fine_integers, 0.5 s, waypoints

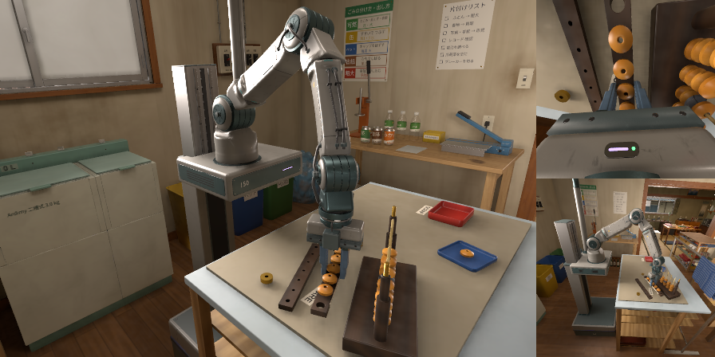R 564 -155 59, 0 0 -100, 93 38 0, 29. Base. Camera 901 -669 489, -68 66 -33, 70 71 -4
56366,-15495,5876,17495,26074,-47,2946,0,0,0

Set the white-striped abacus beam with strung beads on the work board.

56261,-15502,2560,17519,26110,20,1143,2,0,-4
